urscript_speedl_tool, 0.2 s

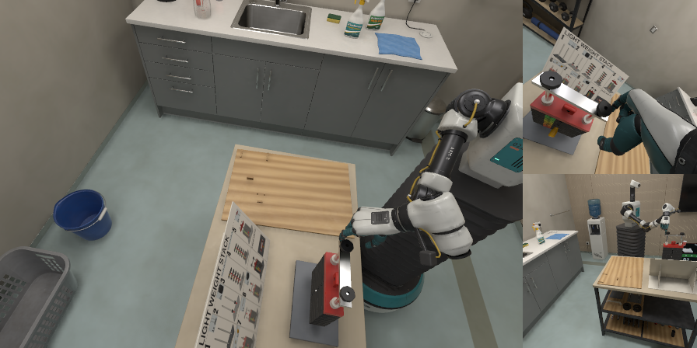R 303 677 291, 0 100 0, -97 0 24, 35, tips 14 14 124, 14 84 126, 7 44 74, -10 40 64, -22 39 58. Base. Camera 1048, 6 80 60, 100 -7 0

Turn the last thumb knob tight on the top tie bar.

speedl(in_tool([0.045, -0.081, -0.003, -0.01, 0.02, -0.17]), a=5)
rq_move(169)
set_thumb([0.000, 0.000, 0.000])
set_index([0.002, -0.008, 0.000])
set_middle([0.000, 0.000, 0.000])
set_ring([0.000, 0.000, 0.000])
set_little([0.004, -0.001, 0.006])
set_base([-0.001, 0.000, 0.00])
